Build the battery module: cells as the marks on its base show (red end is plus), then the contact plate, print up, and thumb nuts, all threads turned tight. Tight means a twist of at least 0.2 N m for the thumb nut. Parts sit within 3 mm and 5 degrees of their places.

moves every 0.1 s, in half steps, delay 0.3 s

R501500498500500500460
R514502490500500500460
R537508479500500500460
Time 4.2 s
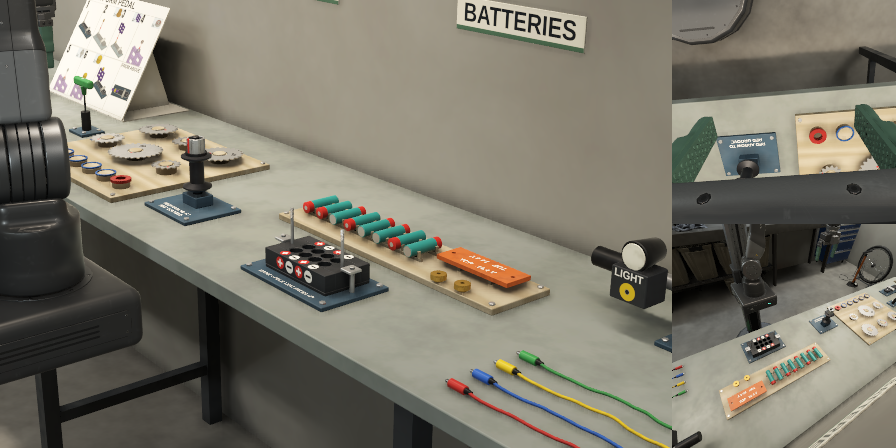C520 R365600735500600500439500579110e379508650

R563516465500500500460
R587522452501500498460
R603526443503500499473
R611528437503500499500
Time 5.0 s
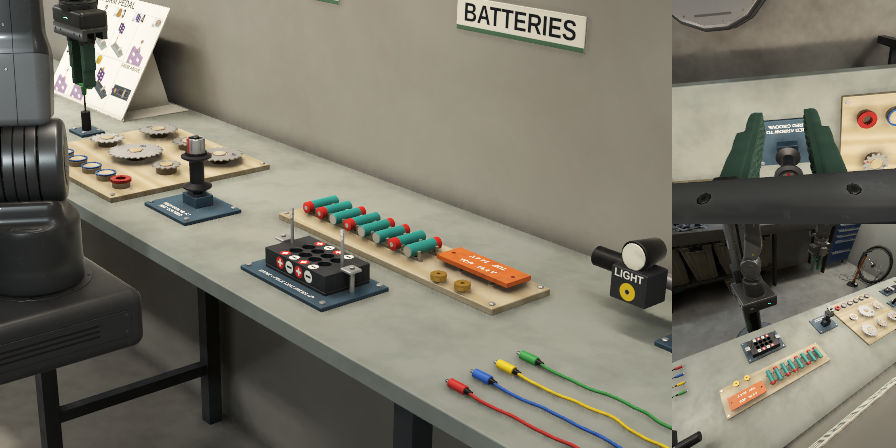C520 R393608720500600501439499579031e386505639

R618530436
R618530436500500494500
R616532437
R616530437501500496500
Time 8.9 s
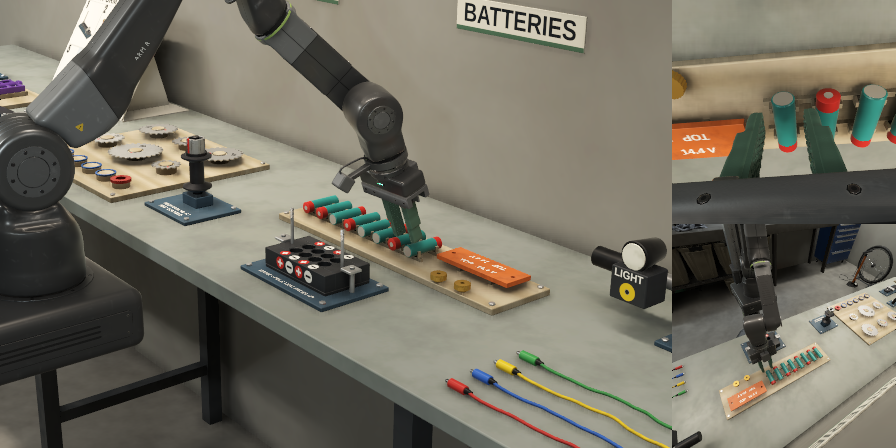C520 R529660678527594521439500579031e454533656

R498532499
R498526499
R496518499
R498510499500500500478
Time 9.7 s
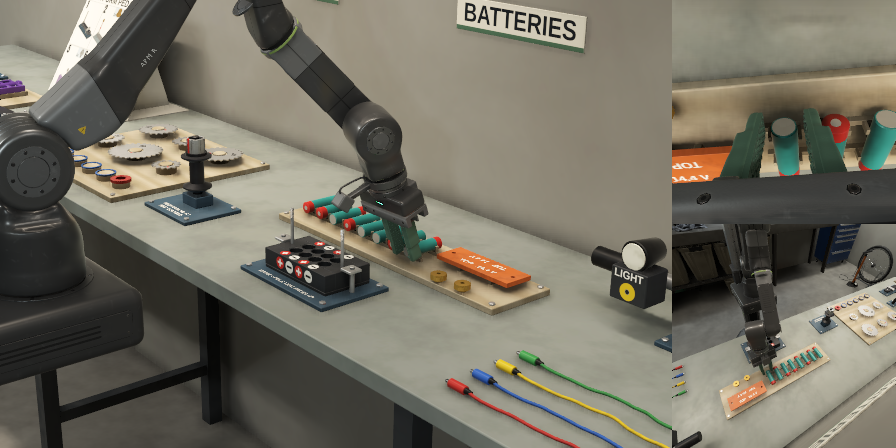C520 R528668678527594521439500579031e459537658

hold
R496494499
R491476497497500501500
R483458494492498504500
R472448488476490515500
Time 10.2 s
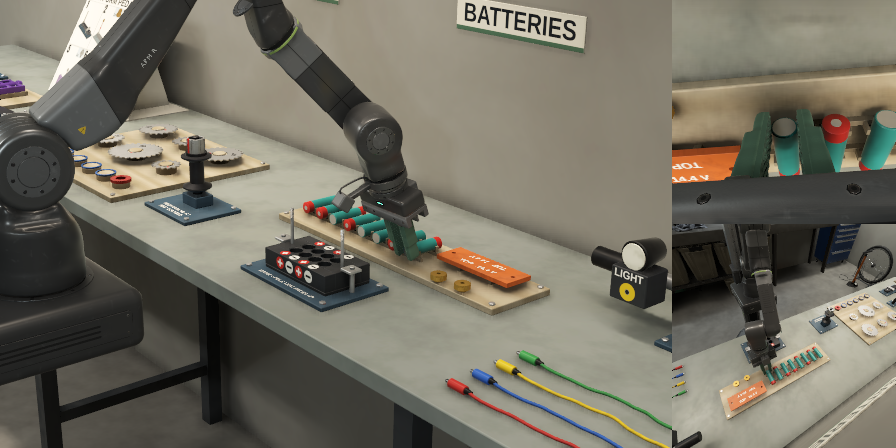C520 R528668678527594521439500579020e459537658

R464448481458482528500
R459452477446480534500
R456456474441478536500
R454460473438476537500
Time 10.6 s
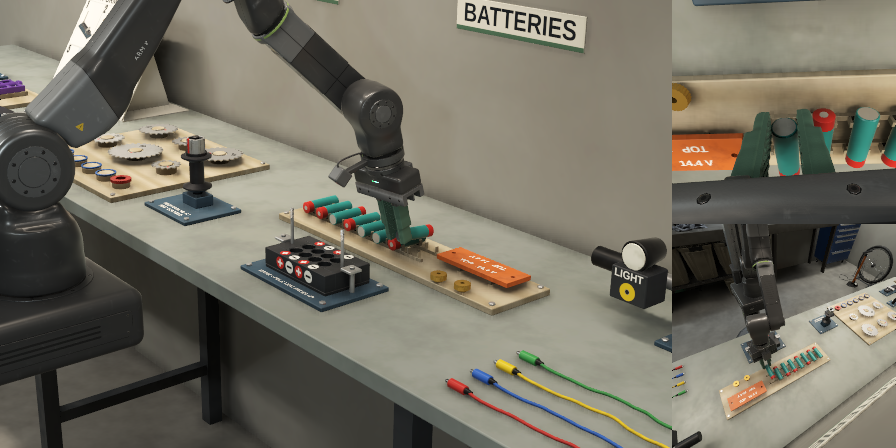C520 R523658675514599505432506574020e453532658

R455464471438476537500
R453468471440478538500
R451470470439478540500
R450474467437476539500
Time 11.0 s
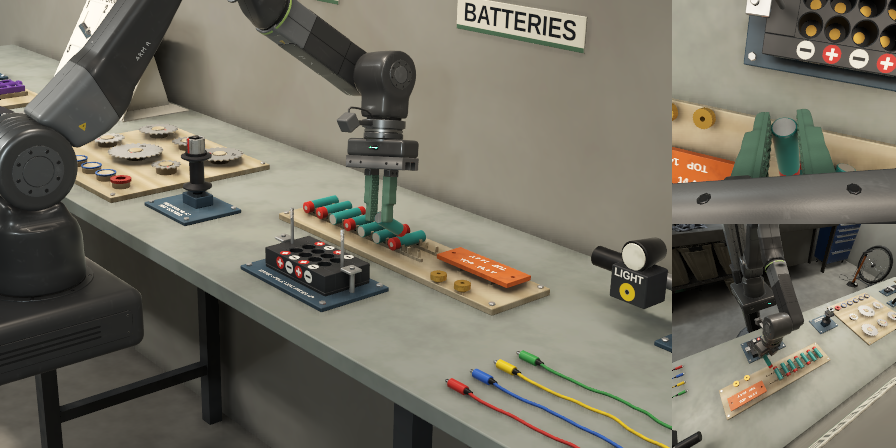C520 R515650670493594467420514558020e452535665

R449478465440476538500
R449484463443478535500
R452490462451482531500
R460502463467488522500
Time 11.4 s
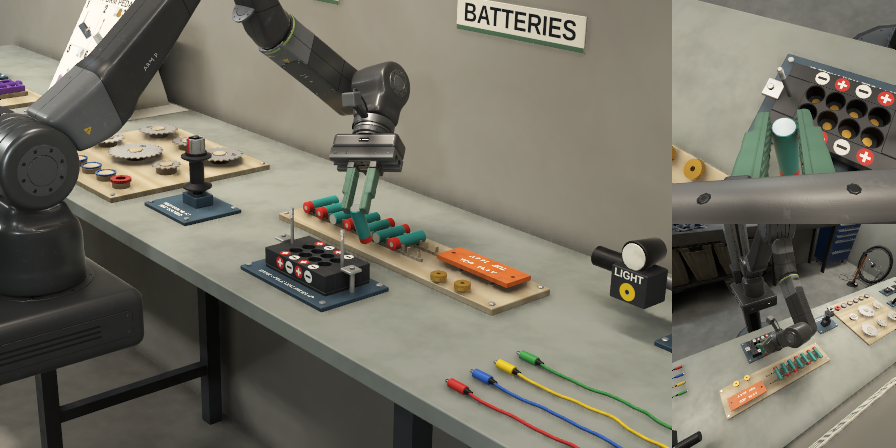C520 R503644662478560423406509534020e455546678

R470508466484494509500
R480506478
hold
hold
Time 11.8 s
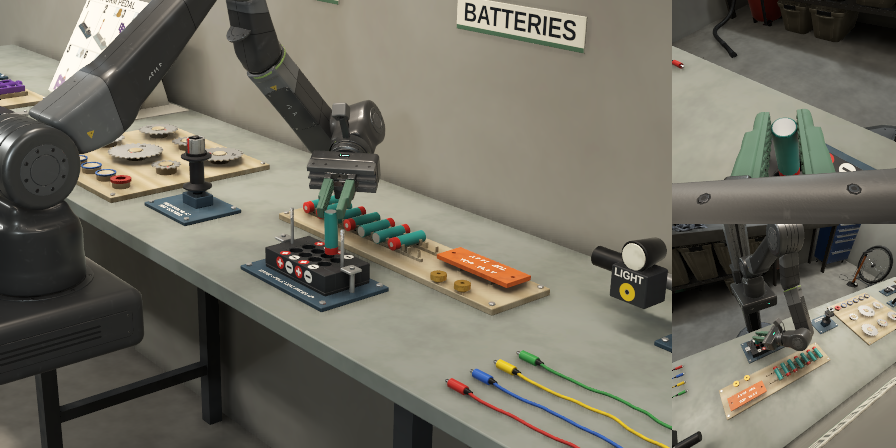C520 R495643655479535409403500523020e456551683

hold
hold
hold
R499500497
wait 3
R499502497499500502500
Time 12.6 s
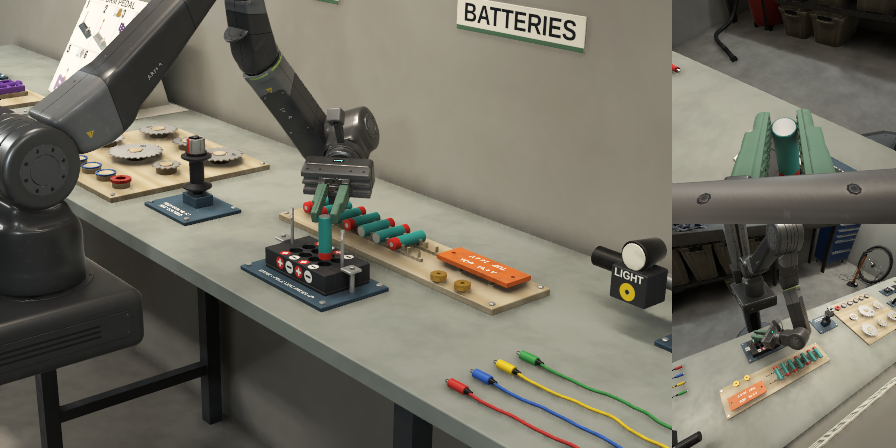C520 R494644654479535409403501523020e456551683

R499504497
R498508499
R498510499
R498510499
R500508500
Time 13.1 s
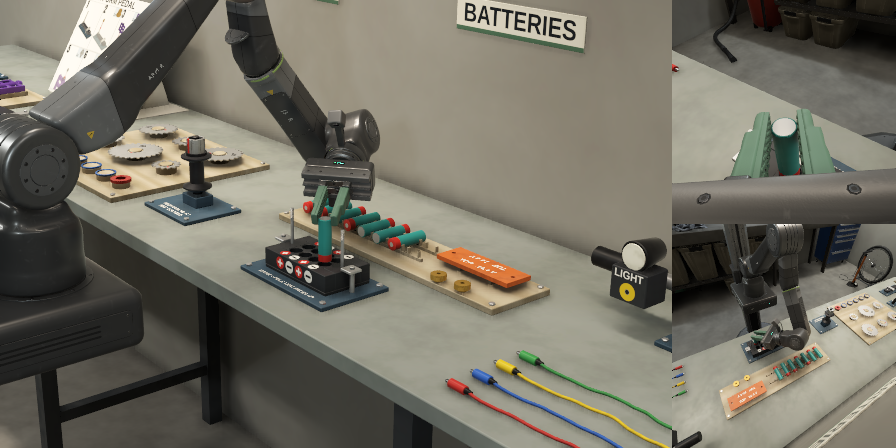C520 R494645653478534408403500523020e457552683

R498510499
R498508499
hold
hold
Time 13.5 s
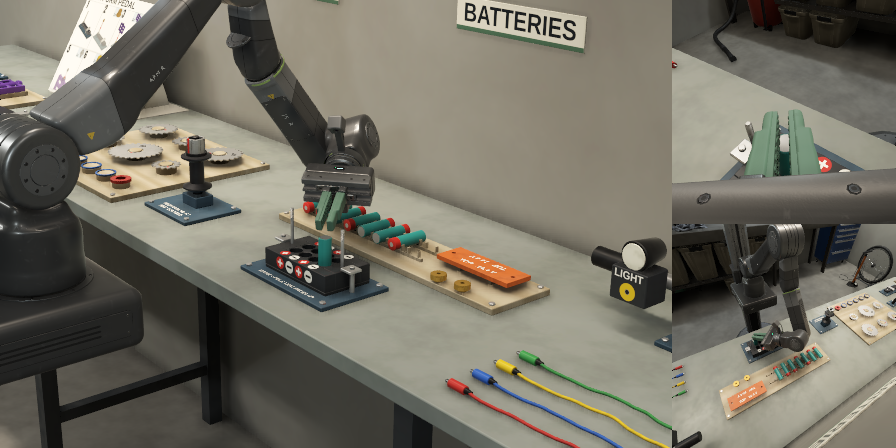C520 R494647654478534408403500523007e458554684

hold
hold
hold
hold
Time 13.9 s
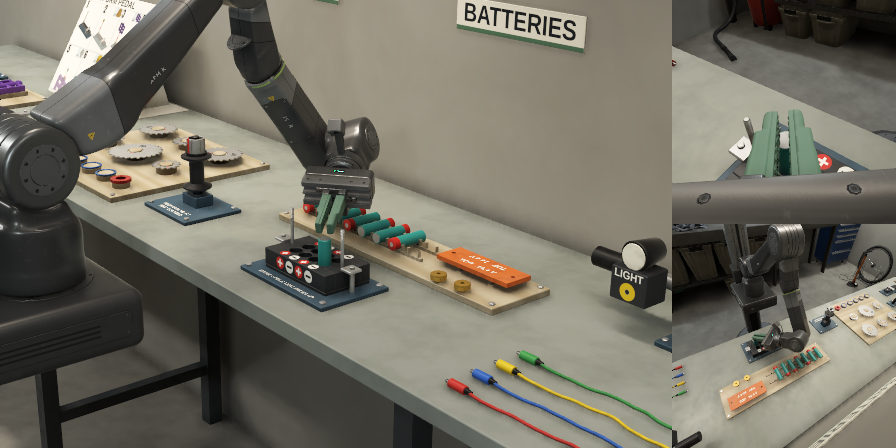C520 R494648654478534408403500523007e458554684

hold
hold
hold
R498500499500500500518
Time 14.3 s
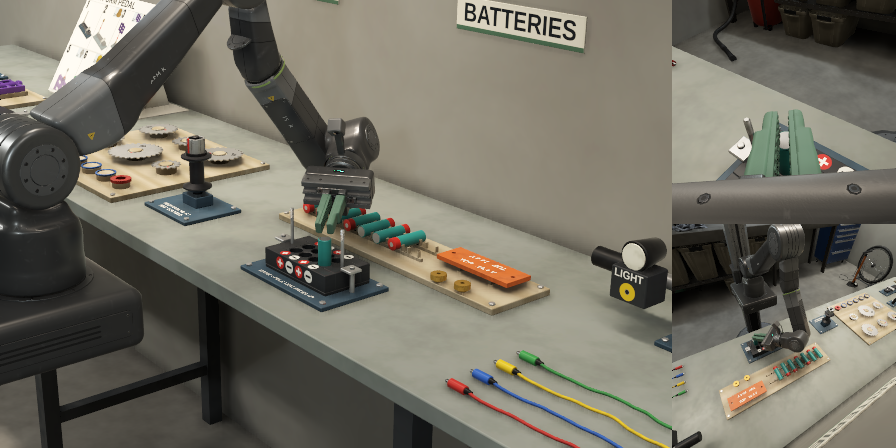C520 R494648654478534408403500523007e458554684

hold
hold
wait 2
R506494506503502497500
R517488519508502494500
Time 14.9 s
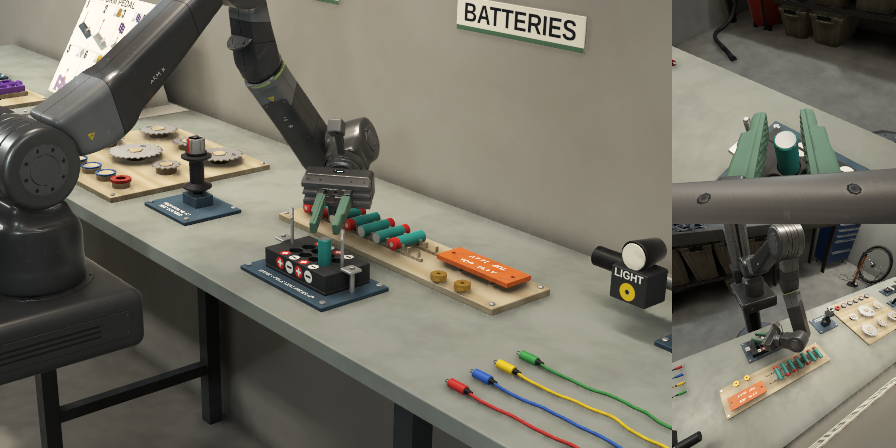C520 R494648654478534408403500523025e458554684

R525490530522508486500
R532500537536516477505
R537508541549520469500
R538514543555520464500
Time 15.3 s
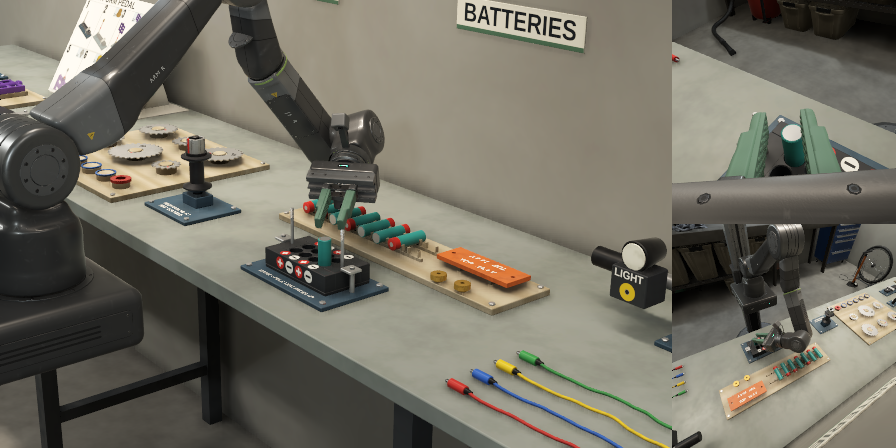C520 R497647658478542412403503526025e457552683

R540514544558522463500
R539518546558522463500
R537518545558522463500
R536518542558522463500
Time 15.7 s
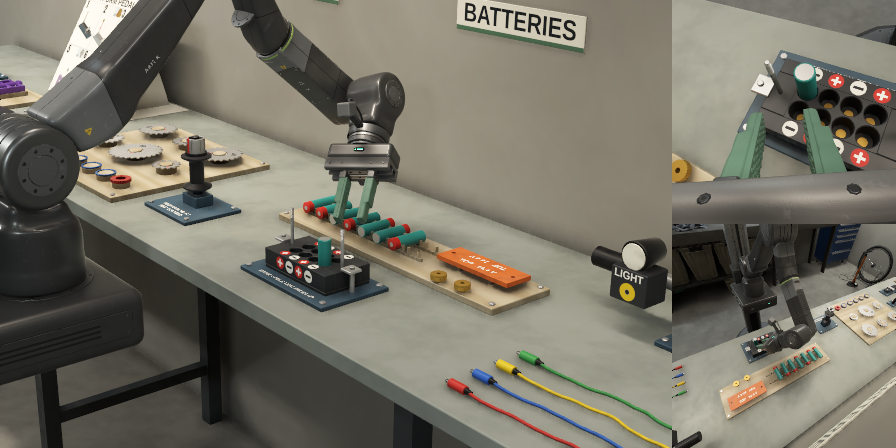C520 R506650667481578440411513544030e454543675

R536518542558522463500
R536522542558522463500
R533520537554520466500
R527520533551518469500
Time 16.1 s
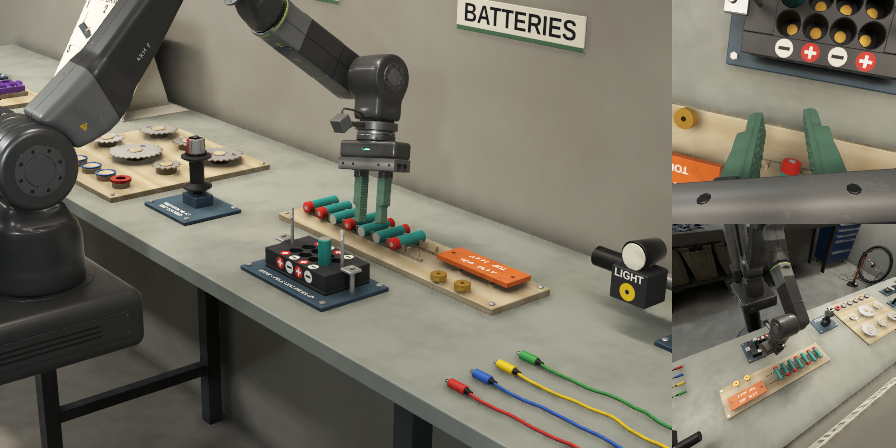C520 R515654677500598481425513565030e451534666

R519518524541514474500
R512516515528510482500
R506510508514506490500
hold
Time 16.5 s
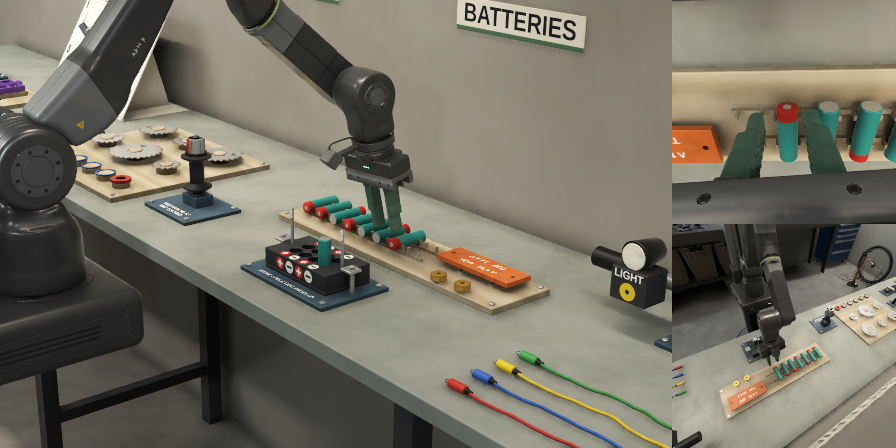C520 R521658684520597513436503577030e450531662

hold
hold
R498500499
hold
R497500501
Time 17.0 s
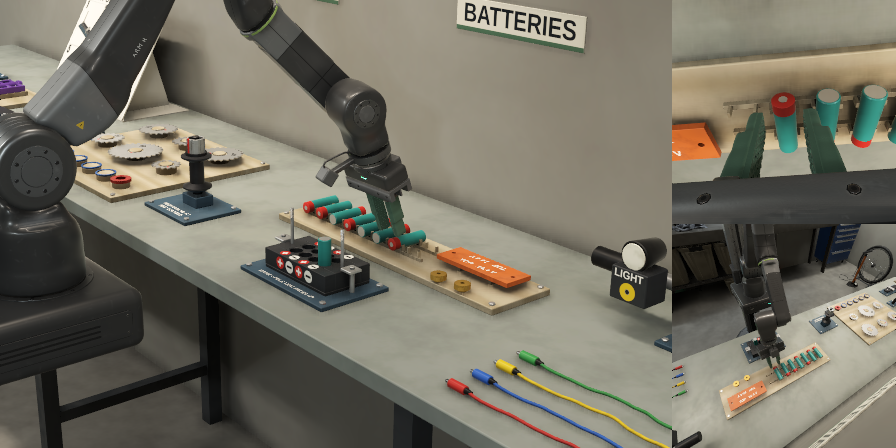C520 R522660685527594521439500579030e451532661

R496500501
hold
hold
R500514500
R501528498
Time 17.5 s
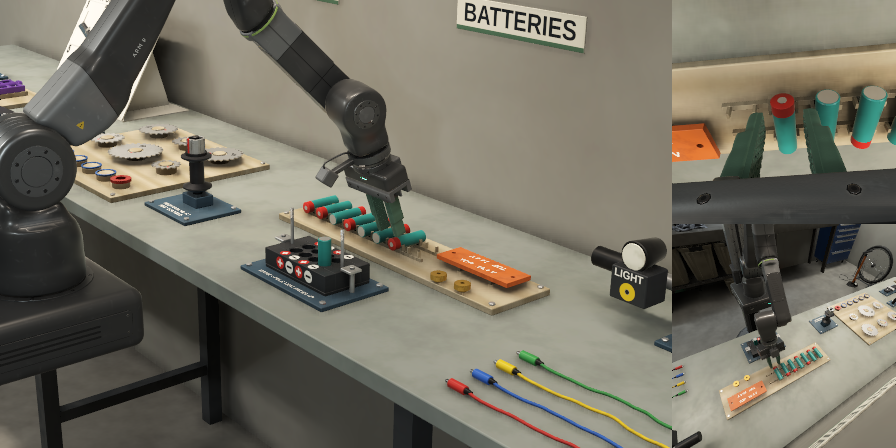C520 R522660686527594521439500579030e451532661

R501530498
R498524499503500499500
R498516499
R498508499500500500479
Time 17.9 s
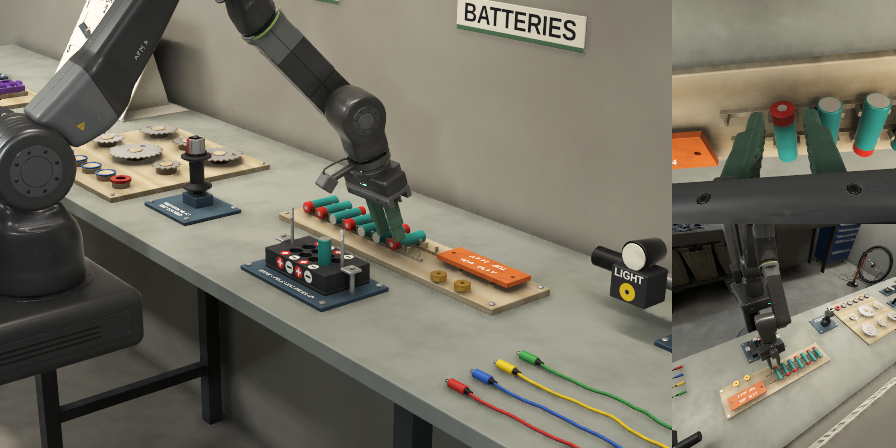C520 R522664686527594521439500579030e453534662

R498504499
R498500499
hold
hold
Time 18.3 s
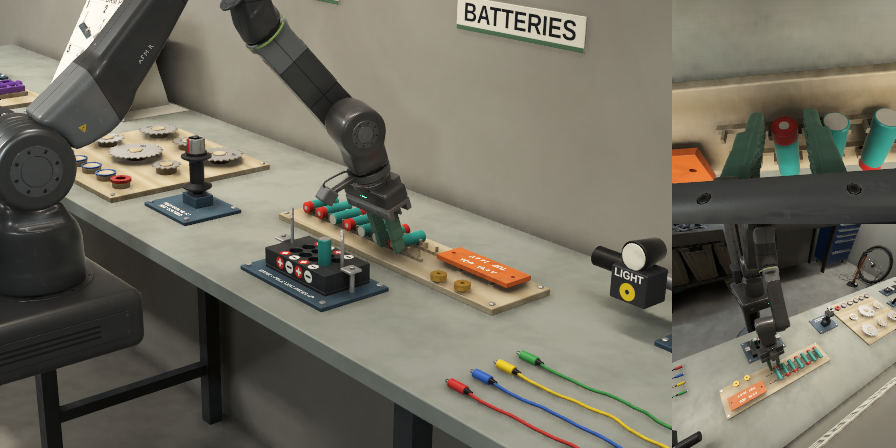C520 R522668686527594521439500579030e455536663

hold
R498494499
R493476495497498501500
R484456490490494505500
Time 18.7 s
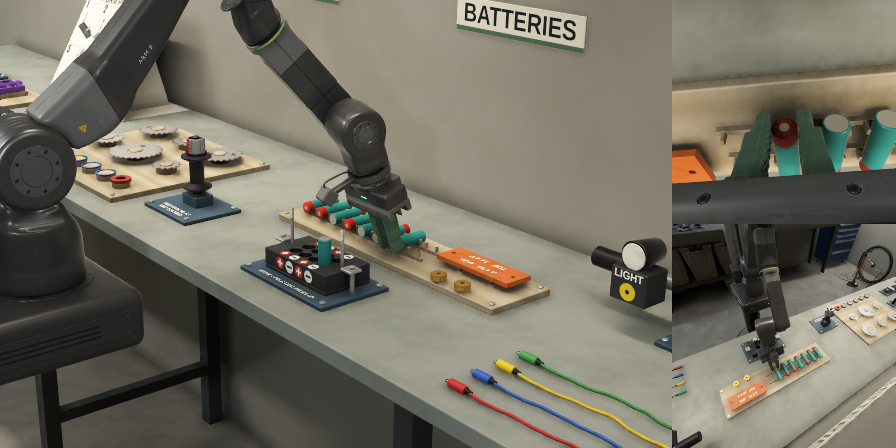C520 R522668685527594521439500579020e455536663

R474448484474486514500
R465450479455480524500
R463452474443476529500
R459456471436472530500
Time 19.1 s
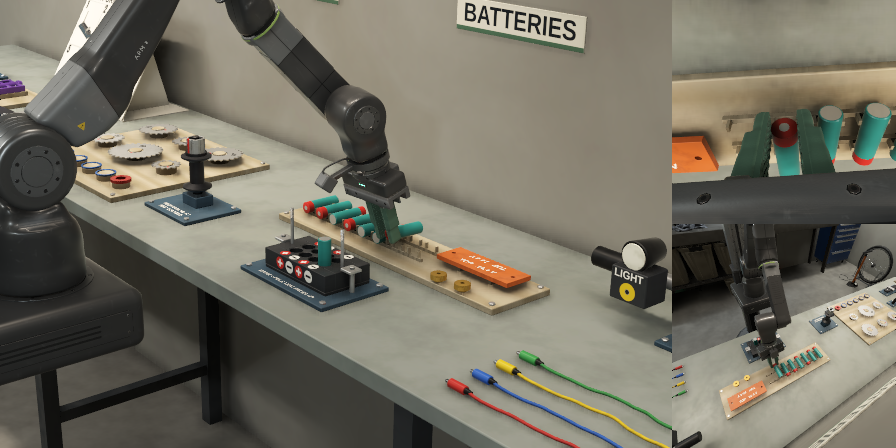C520 R520662684523596516436502577020e452533662

R456462468436472532500
R456466468435472534500
R456468468437472535500
R456470468437472535500
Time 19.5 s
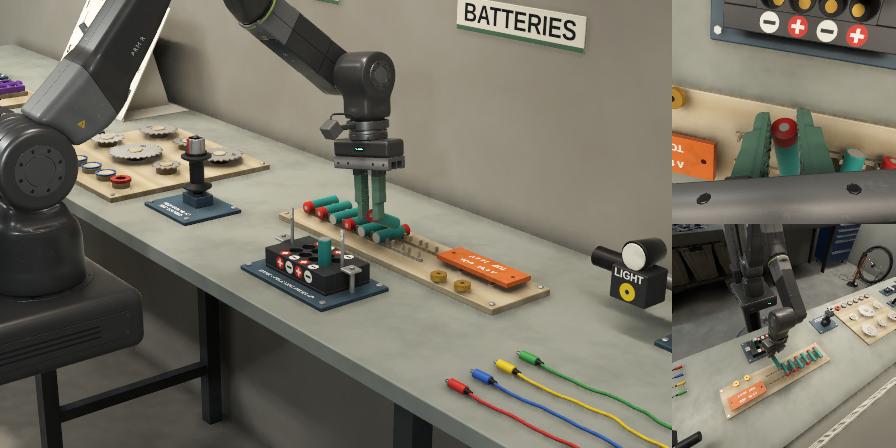C520 R512652678502597477421516559020e448532666

R453474464436470532500
R454478462437470533500
R455484461440474532500
R455492459448478528500
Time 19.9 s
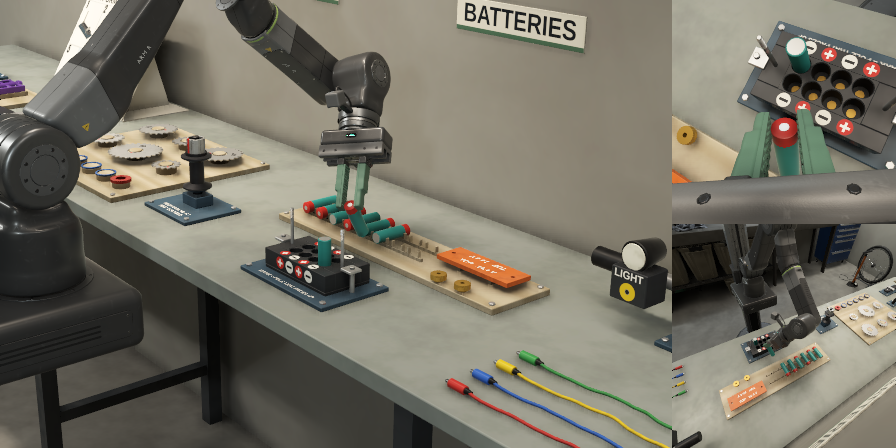C520 R503646671489574434406515532020e449539676

R461502461466484518500
R468508463485492507500
R483506477495498502500
R494502492
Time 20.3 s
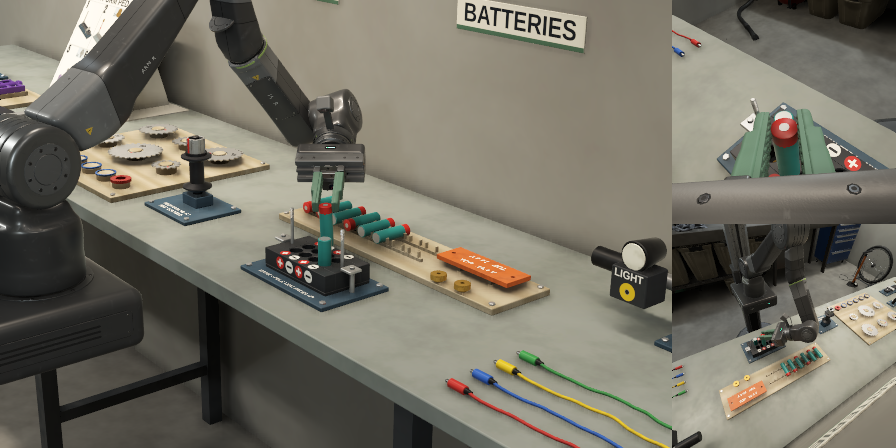C520 R492643662493537407400501508020e450549687

hold
R498500499500500500500
hold
R499502497
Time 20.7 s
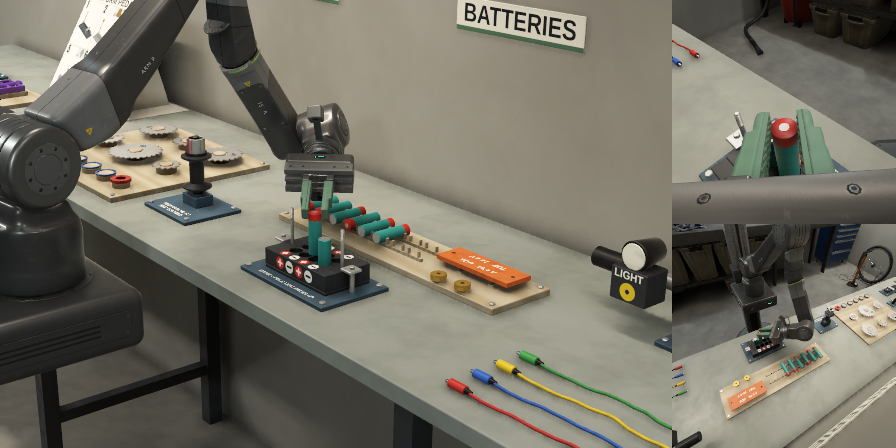C520 R490644659493534406400500507020e450549687

R499506496499500502500
R499508496
R499508497
R498508499
R498510499
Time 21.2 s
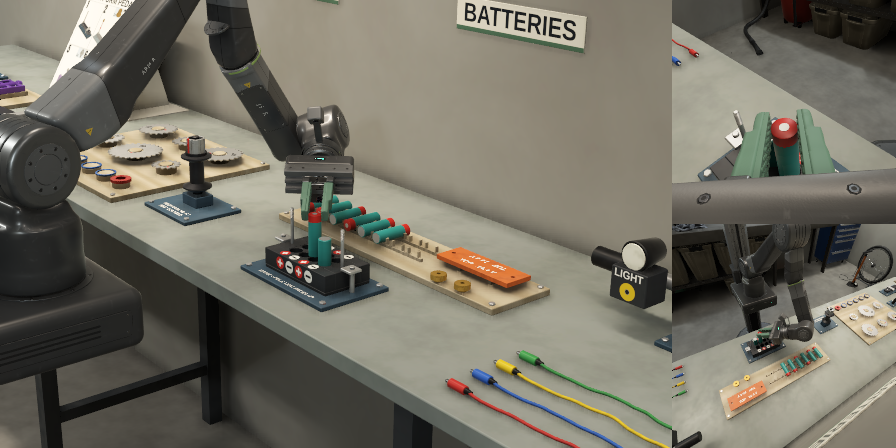C520 R490645659493534406400500507020e450549688

R498512499
R498510499
R498510499
R498510499
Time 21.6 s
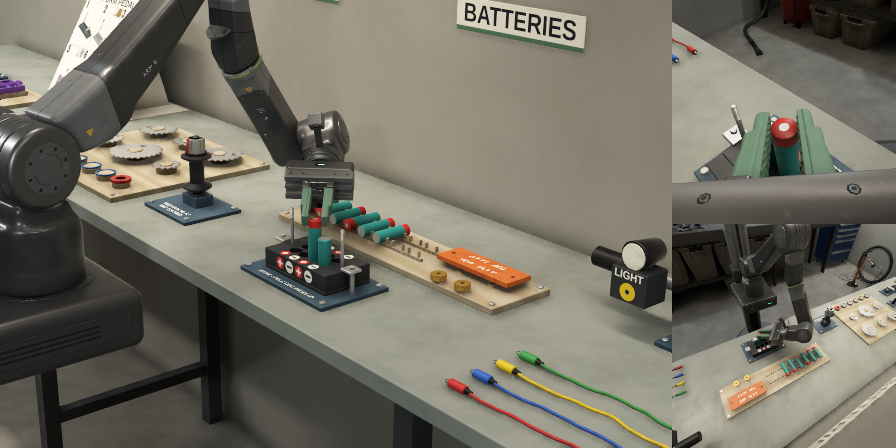C520 R490647658493534406400499507020e451551688

R498510499
R498510499
R498510499
R498510499
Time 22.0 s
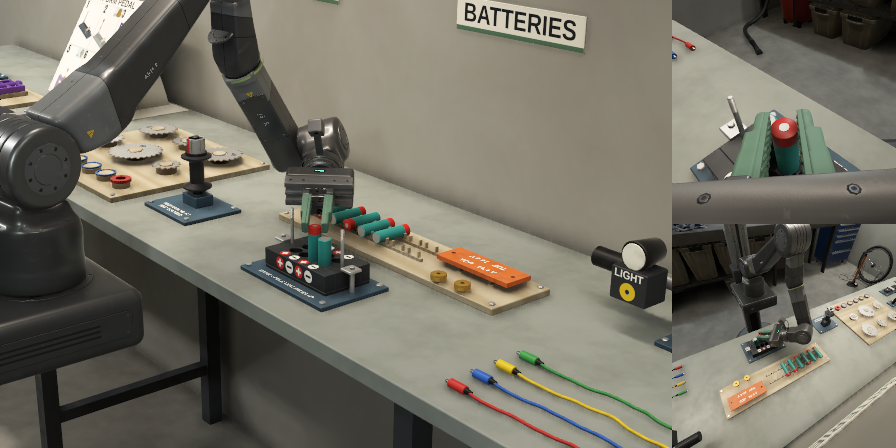C520 R490650658493534406400499507020e452553689

R498508499
R498504499
hold
hold
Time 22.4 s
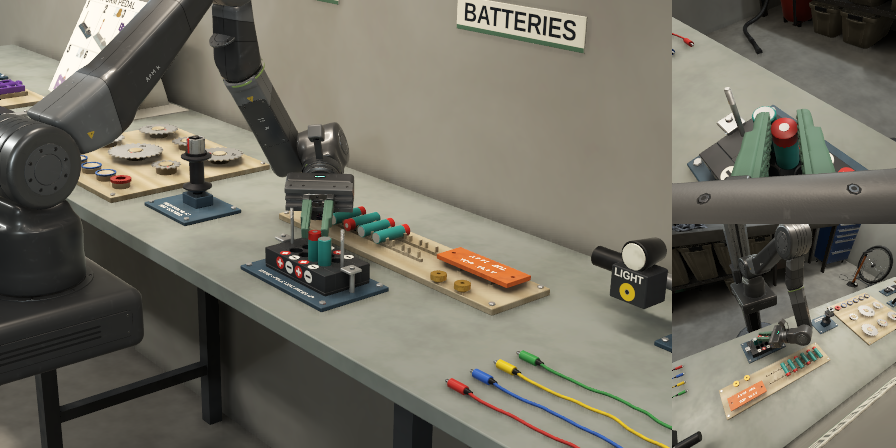C520 R490652658493534406400499507020e453555690

R498500499502500501510
R498500499502500501505
hold
hold
hold
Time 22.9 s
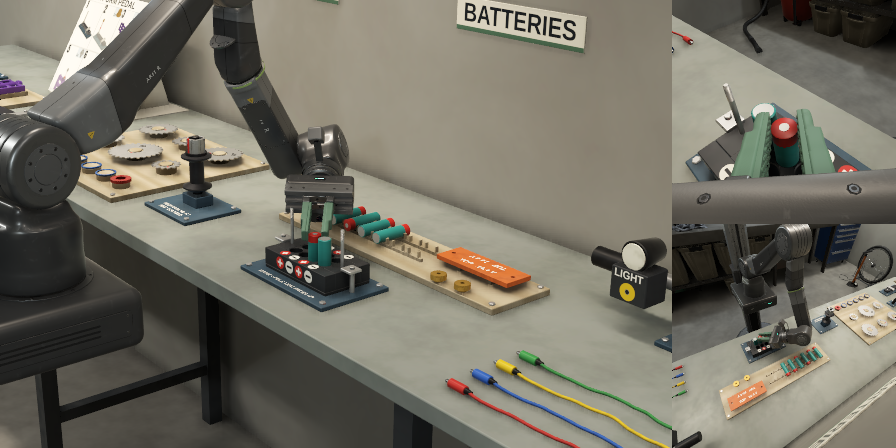C520 R490653658493534406400499507022e453555690

hold
R500494500501502498500
R502480505508504496500
R509470512518508491500
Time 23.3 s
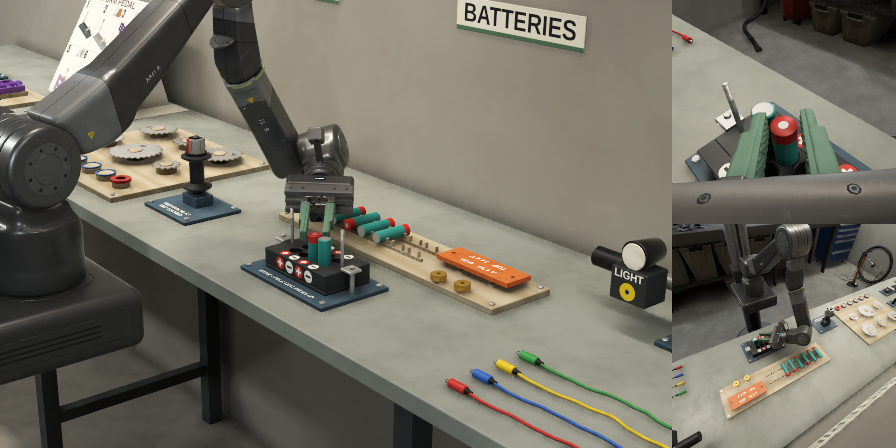C520 R490653658493534406400499507025e453555690

R517472523532516482500
R525484537545522474505
R533494545555524471500
R536502549559526470500
